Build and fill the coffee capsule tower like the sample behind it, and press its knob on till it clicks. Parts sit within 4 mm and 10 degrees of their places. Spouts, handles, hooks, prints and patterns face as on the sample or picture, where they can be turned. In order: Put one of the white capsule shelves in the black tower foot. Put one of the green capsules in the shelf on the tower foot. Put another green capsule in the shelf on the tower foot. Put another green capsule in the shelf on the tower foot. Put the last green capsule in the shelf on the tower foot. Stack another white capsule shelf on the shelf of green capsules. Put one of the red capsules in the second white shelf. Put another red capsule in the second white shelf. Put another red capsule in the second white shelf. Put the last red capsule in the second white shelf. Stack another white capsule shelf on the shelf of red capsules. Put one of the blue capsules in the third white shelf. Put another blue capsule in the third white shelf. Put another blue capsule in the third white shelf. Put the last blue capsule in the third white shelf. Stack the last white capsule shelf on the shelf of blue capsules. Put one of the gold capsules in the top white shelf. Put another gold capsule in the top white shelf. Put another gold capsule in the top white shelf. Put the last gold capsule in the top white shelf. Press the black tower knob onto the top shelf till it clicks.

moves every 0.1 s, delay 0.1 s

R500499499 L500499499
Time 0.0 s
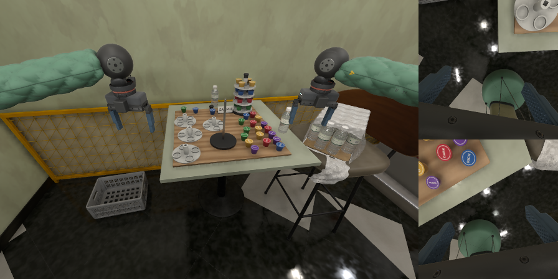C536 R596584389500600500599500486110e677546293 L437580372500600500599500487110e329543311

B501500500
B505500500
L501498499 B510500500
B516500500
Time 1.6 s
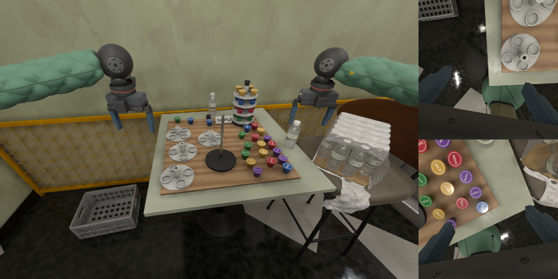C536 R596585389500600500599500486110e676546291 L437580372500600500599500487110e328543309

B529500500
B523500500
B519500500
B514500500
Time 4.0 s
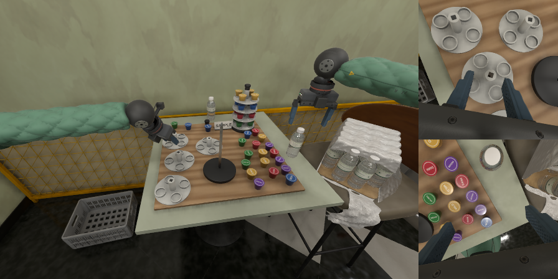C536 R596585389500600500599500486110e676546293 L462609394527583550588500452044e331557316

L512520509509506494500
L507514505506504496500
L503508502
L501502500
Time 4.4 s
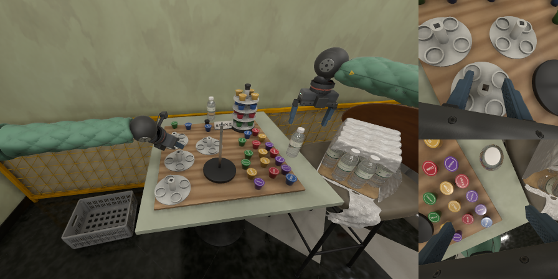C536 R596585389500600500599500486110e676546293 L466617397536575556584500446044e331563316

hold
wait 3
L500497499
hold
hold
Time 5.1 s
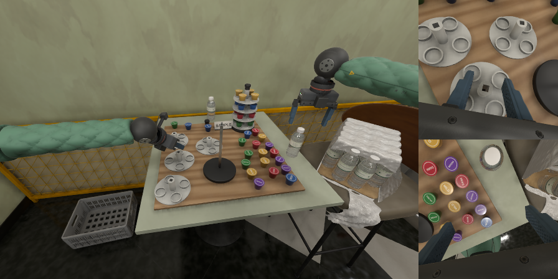C536 R596585389500600500599500486110e676546293 L466617398536574556584500446044e331563316

hold
L501504499
L501510499
L501514499
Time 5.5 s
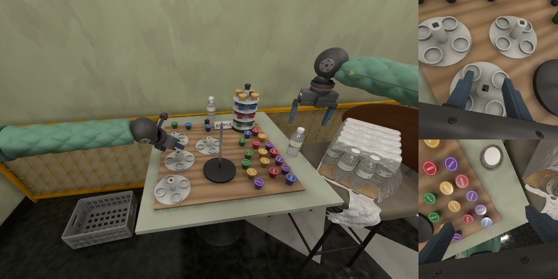C536 R596585389500600500599500486110e676546293 L466619398536574556584500446044e331564316

L501515499
L501515499e503505505
L501515499
L500515499
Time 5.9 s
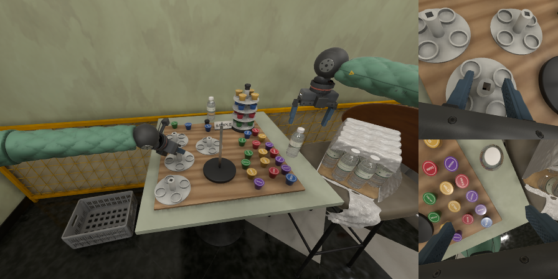C536 R596585389500600500599500486110e676546293 L467625398536574556584500446044e332566317

L500514499
L500511499
L501506499
L501502499
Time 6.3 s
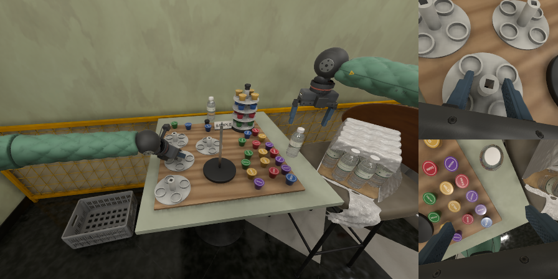C536 R596585389500600500599500486110e676546293 L467631398536574556584500446044e333568317

hold
hold
L500498499500500500478
hold
hold
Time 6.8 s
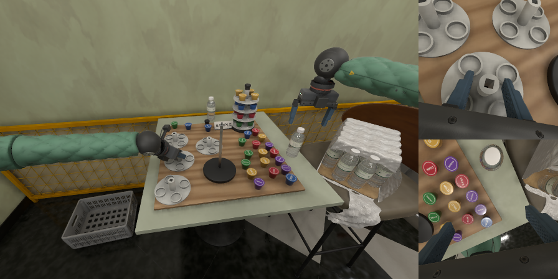C536 R596585389500600500599500486110e676546293 L467631398536574556584500446044e333569317

L500499499
L500497499500501500496
L501490498
L503479498500501499500
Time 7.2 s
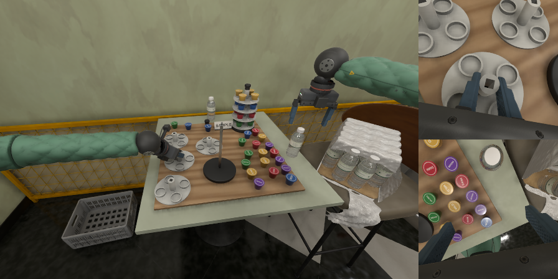C536 R596585389500600500599500486110e676546293 L467631398537575556584500445025e333569317

L507465497501506500500e500485503
L510455495500511500500
L513450494500516500500
L515450493500518500500
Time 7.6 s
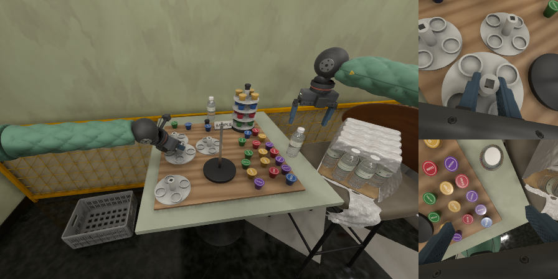C536 R596584389500600500599500486110e676546293 L470617396542574552578500437025e332563317

L515450493500519500500
Re497501505 L515451493500518500500e505481507
L516450493500519499500e507482509
L516451493500519500500e508484511
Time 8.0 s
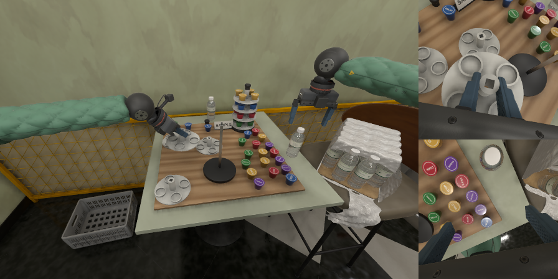C536 R596585389500600500599500486110e676546293 L476597394554574539558500419025e332555317

L517451492500519500500e511487514
L518451491500519500500e514489517
L521452491500519500500e518488521
L524455490500519500500e521488524
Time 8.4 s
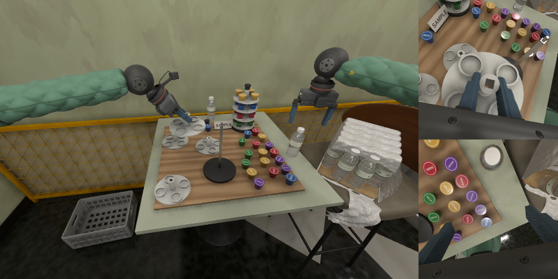C536 R596585389500600500599500486110e676546293 L483578391563574523534500406025e335549321

L530462487501518499500e525492527
L534469486500517499500e529494530
L540481483500518500500e534497534
L544490482500518500500e536499535
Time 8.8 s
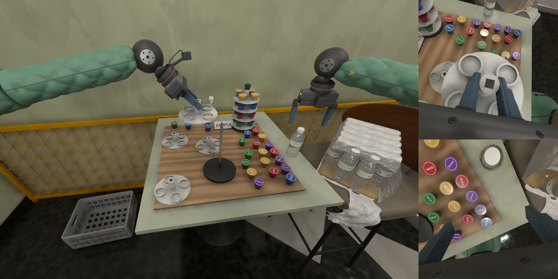C536 R596584389500600500599500486110e676545293 L495563386567574506510500400024e344544330

L543501482500516500500e536503533
L536507485500513499500e531506527
L525510489500509499500e524508520
L515509493e516508513
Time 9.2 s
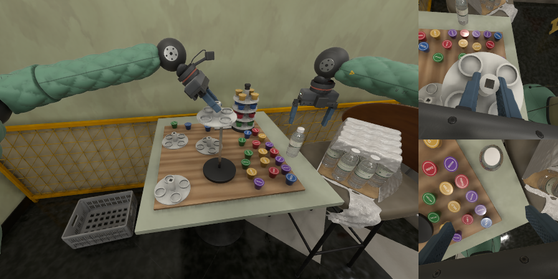C536 R595585389500600500599500486110e676545293 L511565380567574492488500401024e356544342

L506505496501501500500
hold
hold
hold
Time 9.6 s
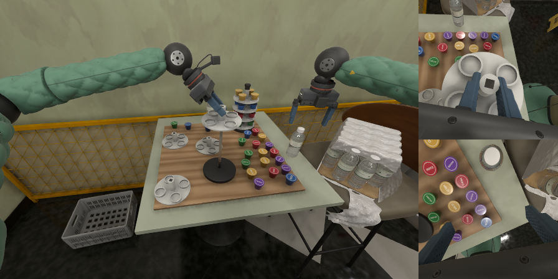C536 R596584389500600500599500486110e676545293 L514567379566574491486500401024e359545344

hold
hold
hold
L499499499
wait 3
L499499499
L499502498
L499504498
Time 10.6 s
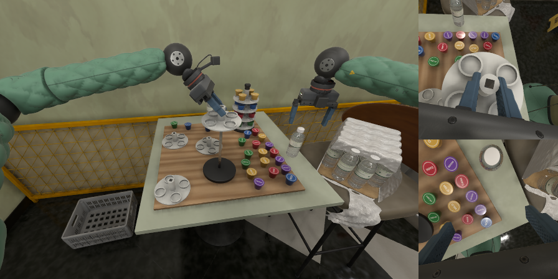C536 R596584389500600500599500486110e676545293 L514567379566574491486500401024e359545344

L499505498
L499504499
L500505499
L500505499
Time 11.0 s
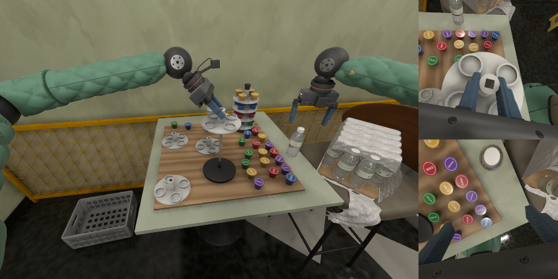C536 R596584389500600500599500486110e676545293 L514569379566574491486500401024e359546344

L499505499
L499504499
L499503499
L499502499
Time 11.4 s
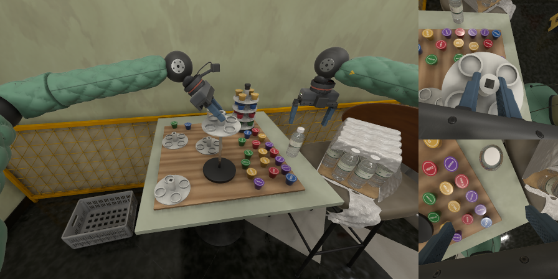C536 R596584389500600500599500486110e676545293 L514572379567574491486501401024e359547344

hold
hold
hold
L499507498
L499517498
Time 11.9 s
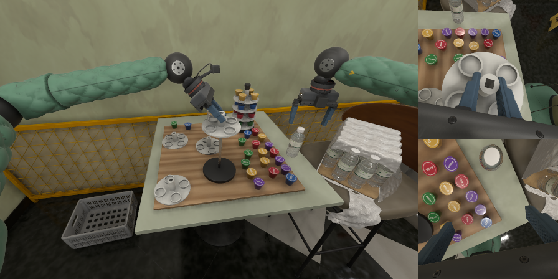C536 R595584389500600500599500486110e676545293 L514573379567574491486501401024e358548344

L499531499e501516502
L499539499e502517502
L499540498
L499536498
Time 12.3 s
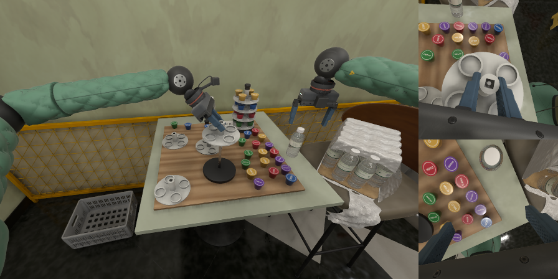C536 R596585389500600500599500486110e676545293 L514584379567574491486501401024e358552344

L499532498
L499532498e503517502
L499532498e503514502
L499533498
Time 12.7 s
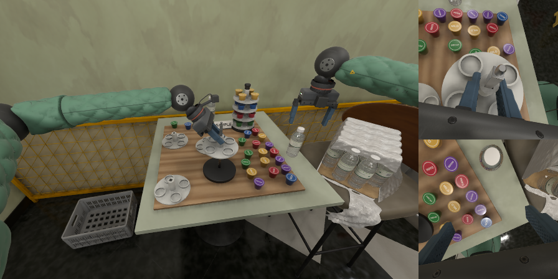C536 R595584389500600500599500486110e676545293 L514598379566574491486500401024e358559344

L499533498
L499532499
L499537498
L499541498e506521502
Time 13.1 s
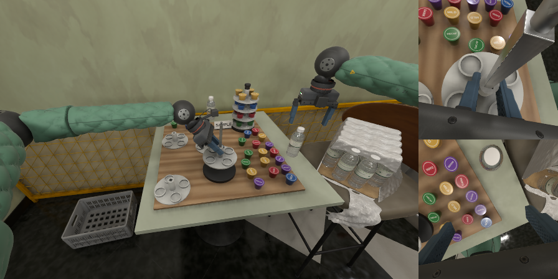C536 R595584389500600500599500486110e676545293 L514612379566574491486500401024e358564344

L499533498e505515502
L499518499500500500520
L499507499
hold
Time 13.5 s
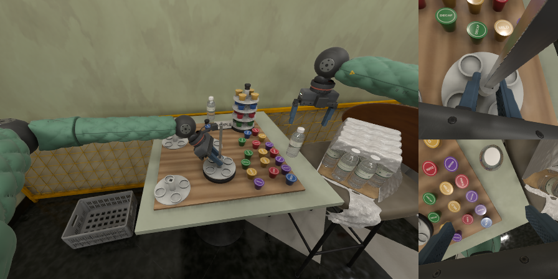C536 R595585389500600500599500486110e676545293 L514625379567574491486500401024e358570344

hold
L500499499
hold
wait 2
L492491500
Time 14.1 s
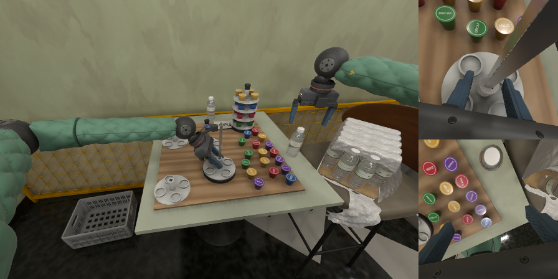C536 R596584389500600500599500486110e676545293 L514626379566574491486500401044e359571344

L485483501
L481478502500500501500
L483479503500500502500
L487484510500500503500
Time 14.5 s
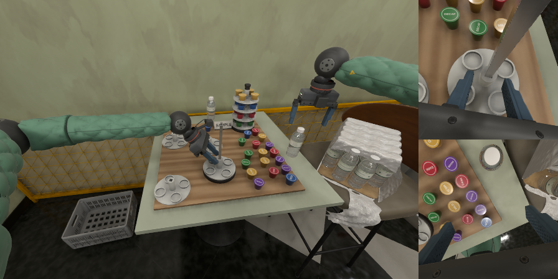C536 R596584389500600500599500486110e676545293 L509620379566575491486500401044e355568341

L492490520501500504510e508493507
L498495534501500507500e520491517
L503496545501500510500e529489524
L510498550501500511500e540491530
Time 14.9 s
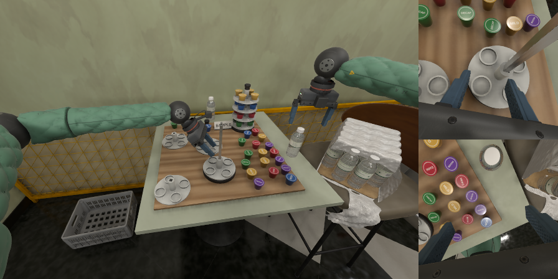C536 R596584389500600500599500486110e676545293 L506616390560580492486500401054e356564343

L516499550502500511500e548490533
L527501544502500511500e556491535
L537500536503500511500e562489535
L545499526503500511500e567488533
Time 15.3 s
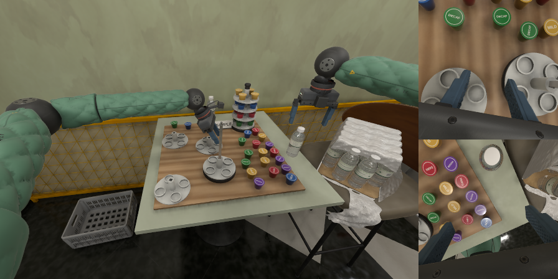C536 R596585389500600500599500486110e676546293 L514617409547588492486499401054e373560354

L548501520503500512500e569491530
Re497499505 L550500516502500511500e571491526
L545501514502500510500e567492521
L536503514502500508500e559497516
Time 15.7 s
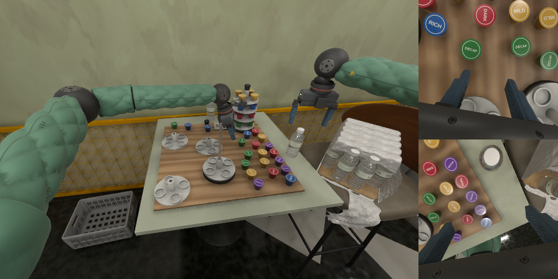C536 R595585389500600500599500486110e676545292 L534618418532594495485499401054e398554366

L526503514502500506500e547501511
L516505513501500504500e535504507
L509506511501500502500
L503503507
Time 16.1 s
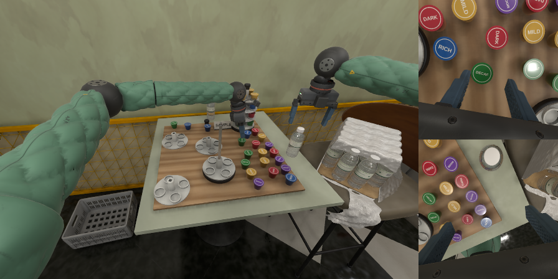C536 R595584389500600500599500486110e675544292 L544620424524597496485499401054e416551370

L501500502
hold
hold
L499504499
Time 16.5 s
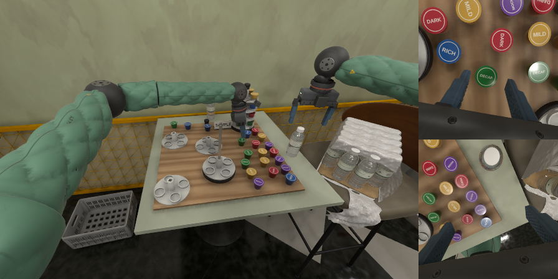C536 R595584389500600500599500486110e675544292 L544621425524597496485500401054e418551371

L499509499
L499513499500499500500
L499513500
L499513499
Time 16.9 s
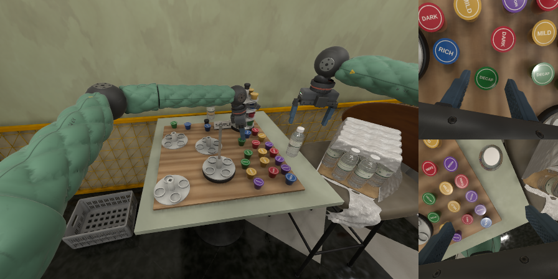C536 R595584389500600500599500486110e675544292 L544625425524597496486500401054e418553371

L499513499
L499513499e510511502
L499513499e508511501
L499510499e508511501
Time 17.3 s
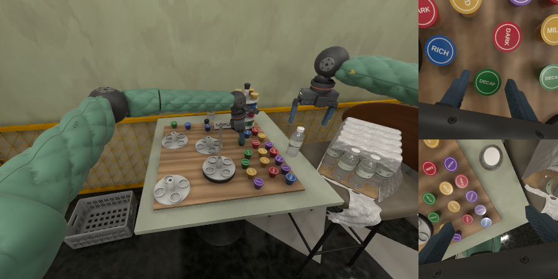C536 R595584389500600500599500486110e676544292 L544631426524597496486500401054e419557371

L499507499e508509501
Re497506506 Le509506502
hold
hold
